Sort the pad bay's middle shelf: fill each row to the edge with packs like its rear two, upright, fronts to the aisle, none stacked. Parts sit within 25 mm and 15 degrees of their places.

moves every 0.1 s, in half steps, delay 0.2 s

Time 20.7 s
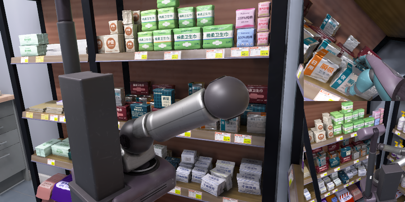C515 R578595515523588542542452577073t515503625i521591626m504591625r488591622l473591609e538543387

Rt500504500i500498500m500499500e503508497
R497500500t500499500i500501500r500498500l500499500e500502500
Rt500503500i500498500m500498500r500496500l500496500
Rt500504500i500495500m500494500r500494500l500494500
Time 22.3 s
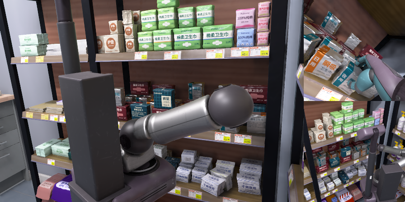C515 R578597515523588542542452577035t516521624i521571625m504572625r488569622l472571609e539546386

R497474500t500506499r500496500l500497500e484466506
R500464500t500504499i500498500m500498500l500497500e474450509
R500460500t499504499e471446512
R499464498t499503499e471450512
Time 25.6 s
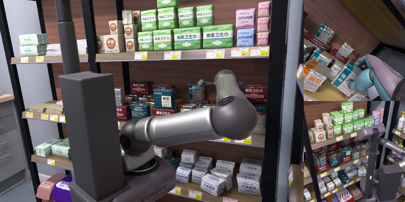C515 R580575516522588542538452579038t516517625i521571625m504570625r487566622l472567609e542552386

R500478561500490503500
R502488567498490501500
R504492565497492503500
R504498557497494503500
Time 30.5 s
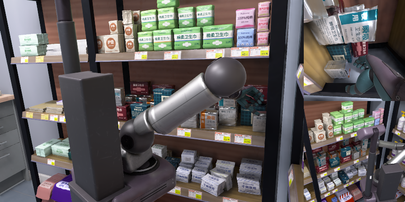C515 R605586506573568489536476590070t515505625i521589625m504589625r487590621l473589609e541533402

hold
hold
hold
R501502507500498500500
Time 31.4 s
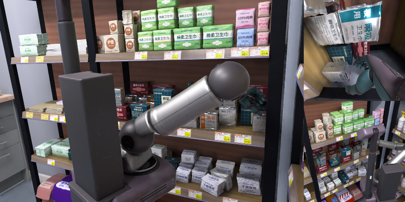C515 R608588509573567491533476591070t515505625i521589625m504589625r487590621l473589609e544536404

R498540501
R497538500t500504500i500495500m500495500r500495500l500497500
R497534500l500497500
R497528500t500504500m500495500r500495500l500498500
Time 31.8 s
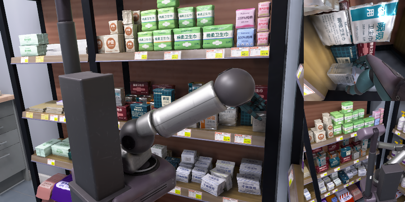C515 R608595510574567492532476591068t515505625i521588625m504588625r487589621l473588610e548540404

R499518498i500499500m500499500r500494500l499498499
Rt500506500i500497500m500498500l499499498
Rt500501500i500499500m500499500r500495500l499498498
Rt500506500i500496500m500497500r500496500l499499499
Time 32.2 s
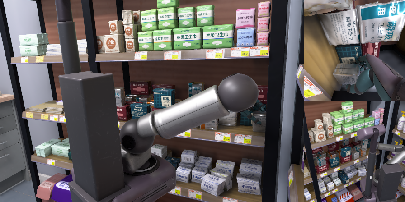C515 R608599510574567492532476591059t515510625i521584625m504584625r487582621l473581610e549543404

Rt500509500i500490500m500490500r500495500l500495500
Rt500511500i500488500m500488500r500495500l500494500
Rt500502500i500498500m500499500l500497500
Rt500508498i500496499m500499499r500494500l500496500
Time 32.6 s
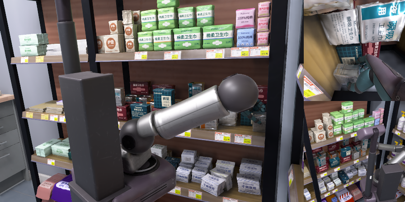C515 R608599510574567492532476591043t515518625i521576626m504576625r487577622l473577609e549543404

Rt500513498i500494499m500497499r500493500l500495500
Ri500492499
R497490500
R497482500t500509498i500494499m500496500r501496500l500498500
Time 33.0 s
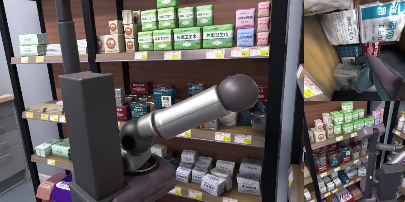C515 R608599510574567492532476591035t515524624i521573625m504574625r487571622l472572609e549543404

R497468500t500509498i500494499l500498500
R499460498i500494499l500498500
R499462498t500509498m500497499r500497500l500498500
R499468498t500508498r500497499
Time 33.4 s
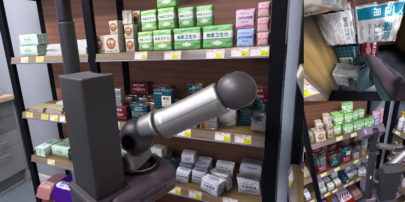C515 R608595510574567492532476591030t516526624i521570625m504572625r488569622l472570609e547540404

R497480500t500506499
R497488500i500497500m500498500l500499500
Rt499504500r500498500
Rt499504500i500498500
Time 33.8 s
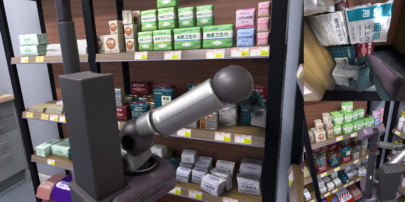C515 R608591510574567492532476591030t516526624i521570625m504571625r487568622l472568609e546537404

Rt499503500r500497500l500499500
hold
Rt499504499r500497500l500499500
Rt499503499i500498500
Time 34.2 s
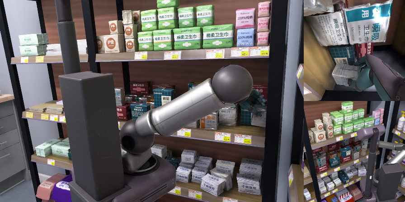C515 R608591510574567492532476591032t516523625i521570625m504571625r487567622l472567609e546537404

hold
hold
Ri500499500
Rt499504500
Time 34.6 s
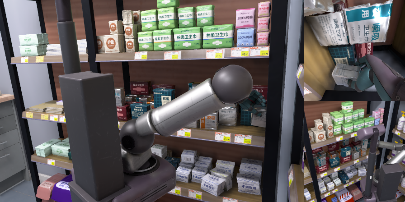C515 R608591510574567492532476591034t516522625i521570626m504571625r487566622l472567609e546537404

hold
hold
hold
Rl500499500
Rr500498499
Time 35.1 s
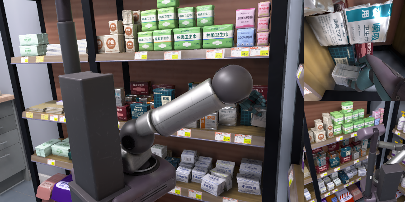C515 R608591510574567492532476591034t516521625i521570626m504571625r487566622l472567609e546537404

hold
hold
hold
hold
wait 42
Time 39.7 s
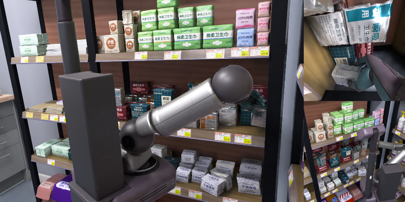C515 R608591510574567492532476591034t516521625i521570626m504571625r487566622l472566609e546537404

hold
hold
hold
hold
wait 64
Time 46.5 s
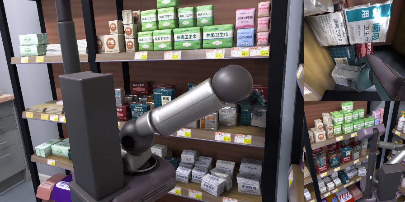C515 R608591510574567492532476591034t516521625i521570626m504571625r487566622l472566609e546537404

hold
hold
hold
hold
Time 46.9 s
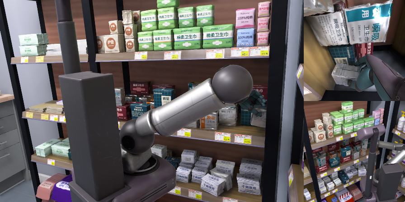C515 R608591510574567492532476591034t516521625i521570626m504571625r487565622l472566609e546537404

hold
hold
hold
hold
hold
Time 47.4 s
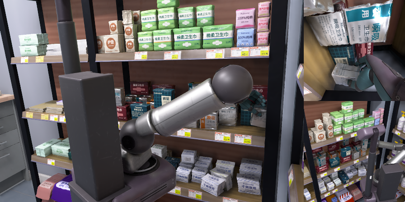C515 R608591510574567492532476591034t516521625i521570626m504571625r487565622l472566609e546537404

hold
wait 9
R490490498501498504500
R482480497501494507500
R465466496502490511500e469472479
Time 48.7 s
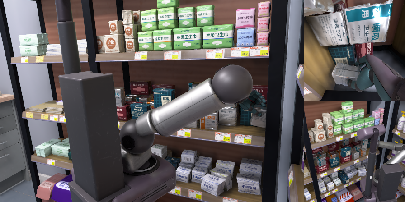C515 R608591510574567492532476591034t516521625i521570626m504571625r487565622l472566609e545537404

R449456493503484516500e455460473
R431446494503478521500e436448466
R414438492501472523500e425444462
R398438493499464517500
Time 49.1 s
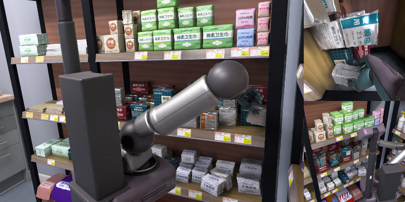C515 R602586510569572497528477593034t516521625i521570626m504571625r487565622l472566609e538530400

R387440495498458510500
R382450499496452498500e468518438
R379458504496448490500e492546438
R384468513498444483500e515566444
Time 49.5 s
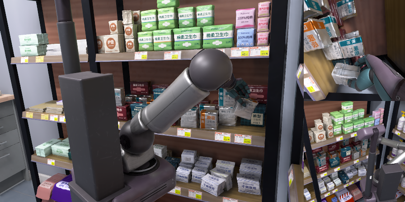C515 R585576510561578510510479597034t516521625i521570626m504571625r487565622l472566609e527526392

R392476522501442480500e534580457
R404482533507442481500e554592474
R412486542510440481500
R421490552513440484500
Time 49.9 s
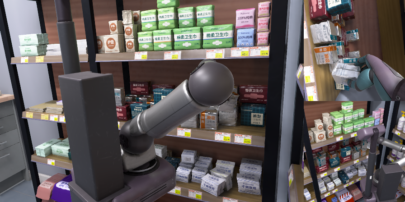C515 R566570513562572530477481595034t516521625i521570626m504571625r487565622l472566609e531538384

R428492560514440485500
R437496571516440488500
R446498578516440488500
R454500587513440491500
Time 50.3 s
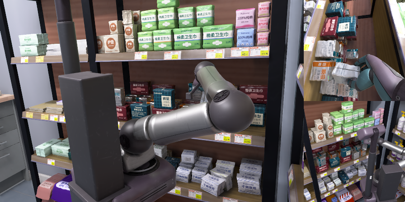C515 R553568523554564555444479580034t516521625i521570626m504571625r487565622l472566609e546556388

R462504594511440491500e584624631
R467506597506440492500
R472508596502442493500
R475510588499446493500
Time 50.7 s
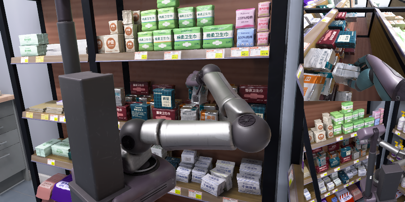C515 R545568539534556575419477554034t516521625i521570626m504571625r487565622l472566609e561576408

R479510576498452494500
R484510564498462494500
R488512550498470494500
R492516533499480496500
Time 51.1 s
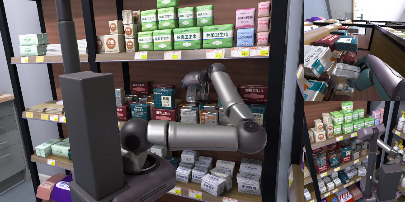C515 R541570554512556582406481527034t516521625i521570626m504571625r487565622l472566609e566584430

R494520518
R498522507e499522514
R498520501e499520508
R499514498t499499499i500503500m500503500r500505501l500506501e500514506
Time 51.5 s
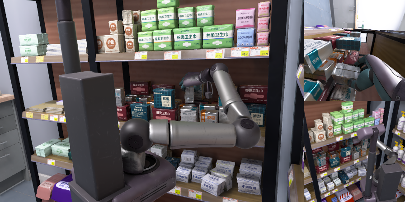C515 R540573560503557582403483516034t516521625i521570626m504571625r487565622l472566609e566586437

Rt499490499i500512500m500512500r501513501l499517502e500502500
Rt500484500i500517500m500517500r501518501l498523500
Rt500485500i500515500m500515500r501516500l500516498
R499500498500498500500t500491500r500512499l502509497
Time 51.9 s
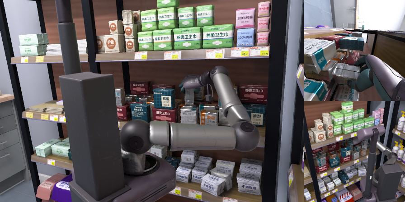C515 R540575560504557582403483516046t515516625i521577626m504578626r487573623l471578612e566588437

Ri500503499r500508499
Rm500500499
hold
hold
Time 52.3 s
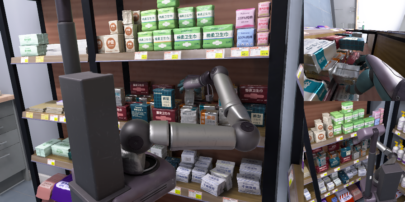C515 R540576560503557582403483515070t515505625i521589626m504590626r488589622l473587610e566588437

hold
Rm500500501
hold
hold
hold
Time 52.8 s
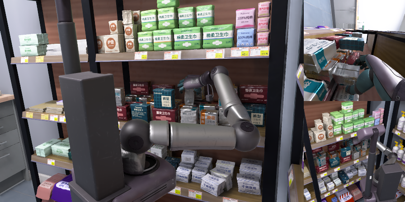C515 R540576560503557582403483515070t515504625i521589625m504589626r488590622l473587610e566588437

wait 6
R499490498501500504500
R499480498502500511500
R500470497503500519500
R500464497504502520500
R500464494505508512500
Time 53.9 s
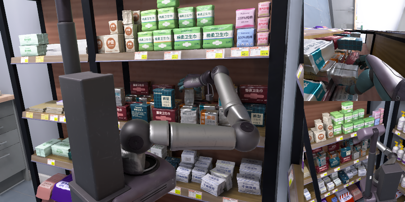C515 R539573560500556583404478515070t515504625i521589625m504589626r488590622l473588610e566588438

R496470490506518500500
R493476482507534486500
R489484478507548478500e495424415
R485488473505556475500e484382405
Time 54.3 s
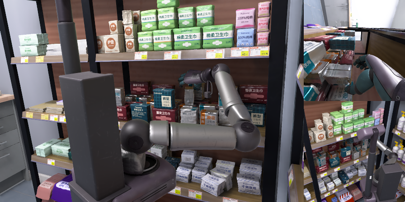C515 R540568559506554584406474523070t515504625i521589625m504589626r488590622l473588610e566585433

R481490474503558476500
R478492477498554483500
R475496480495548494500
R472496482493542504500e402302469
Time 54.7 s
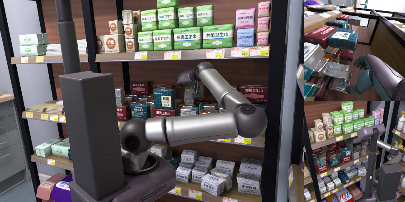C515 R539566555541549577416487553070t515504625i521589625m504589626r488590622l473588610e561560418

R468496485493540514500e395326488
R464496486496542520500e406368502
R462498483498544525500
R456498480503550534500
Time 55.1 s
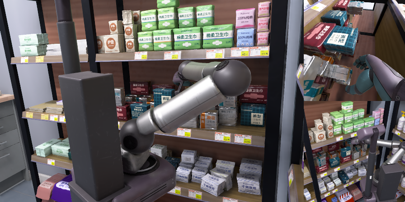C515 R535566552556555563433486572070t515504625i521589625m504589626r488590622l473588610e544529415

R453494477510554539500
R448492474514558541500
R444490475517560541500
R439490476517560541500
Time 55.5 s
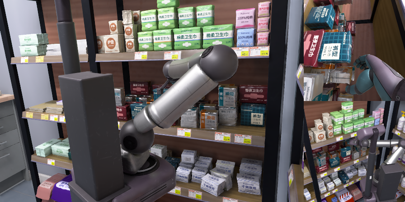C515 R527566548560565547461472588070t515504625i521589625m504589626r488590622l473588610e541524418

R435488482518560540500
R432488495517560541500
R430488508517558541500
R435488517516550537500
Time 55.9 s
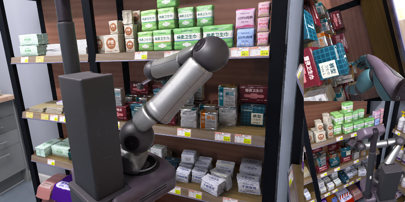C515 R517565545558575533501458591070t515504625i521589625m504589626r488590622l473588610e535516428

R442488521516544531500
R456492519512532524500
R468494515510522518500
R482498507506512510500
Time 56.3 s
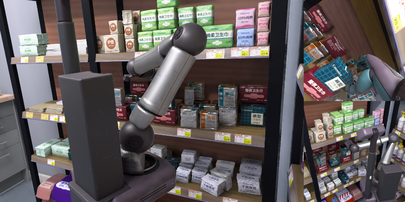C515 R506563548550582526533454582070t515504625i521589625m504589626r488590622l473588610e522507441

R494498502504506505500
R499498498
hold
hold
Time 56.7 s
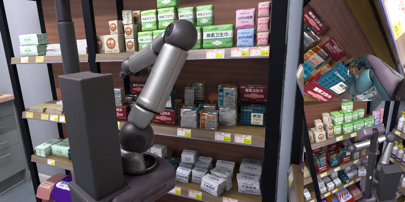C515 R504563550548584526540453579070t515504625i521589625m504589626r488590622l473588610e519505443

hold
hold
R502500496
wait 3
R498502504497500503500
R499508511493500504500
R499520514491500505500
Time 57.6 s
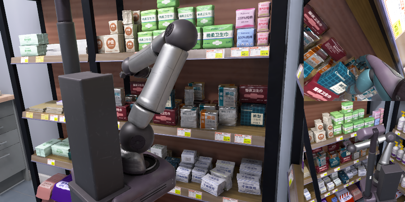C515 R504563549548584526540453579070t515504625i521589625m504589626r488590622l473588610e519505443

R500530513490500506500t500504500i500494501m500495500r500496500l499498500e505504527
R500536506491500505500l499498500e508506528
R500538503491500505500i500495500m500495500r500496500l499499499
R500534500t500504500r500497500l499502498
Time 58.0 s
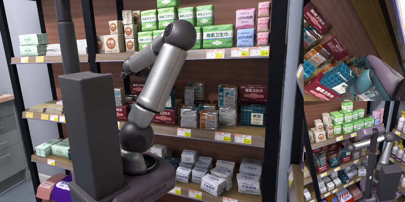C515 R504567552545587521541459581066t515506625i521586626m504587626r488588622l473585610e519505448

R500528497496500501500l499503498
R500518497l499503498
Rt500502500i500497500m500498499r500492500l500495499
Rt500501500i500500501m500499500r500499500l500501500
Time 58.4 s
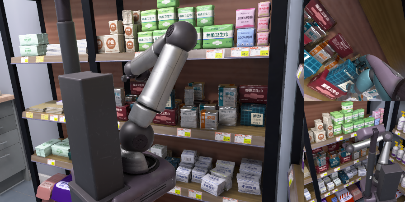C515 R504573552544588518542462583058t515510625i521583625m504583626r488585622l473584609e520506450

Rt500505500i500494500m500494500r500495500l500494500
Rt500511500i500488500m500488500r500495500l500495500
Rt500511500m500488500r500489500l500489500
Rt500502500i500499500m500499500r500492500l500494500
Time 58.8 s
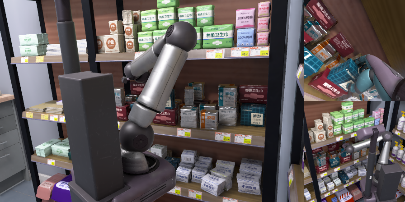C515 R504574552544588518542462583052t515513625i521580626m504580626r488581622l472581609e520506451

Rt500507498i500497499m500498499r500491500l500493500
Rt501512498i500494499m500497499l500495500
Rt501514498i500492499m500495499
R499490496l500498500
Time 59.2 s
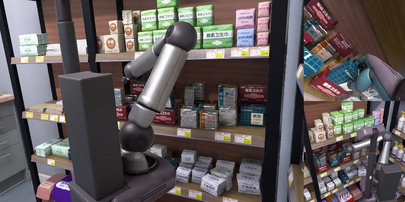C515 R504574552544588518542462583039t515519624i521573625m504573625r488571622l472572609e520506451

R499482496t500510498i500495499m500497500r500496499l500497500
R500468497t500510498i500494499m500496500r500495499
R500462497l500497500
R500460497r500496500
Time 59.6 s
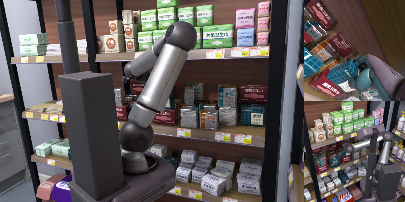C515 R504572552544588518542462583030t516525624i521568625m504570625r488568622l472568609e519506449

R500466497t499507499i500497500r500496500l500498500
R500478497t499505499i500498500
Rt499504499
Rr500497499l500499500
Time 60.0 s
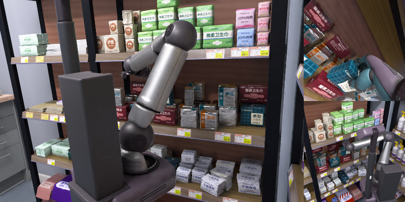C515 R504567552544588518542462583028t516524624i521567625m504568625r487565622l472565609e519505447

Rt499504500i500498500
Rt499504500i500499500
hold
Rr500497500l500499500
